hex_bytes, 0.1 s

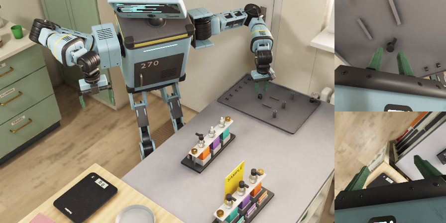R -363 1037 1359, 0 100 0, 95 0 30, 110. L 430 1305 1755, 0 100 0, -98 0 -18, 36. Base. Camera 1362, -4 63 78, 100 6 0

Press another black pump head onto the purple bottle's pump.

80080080080080080000080080185D8008018C7ABE800800800
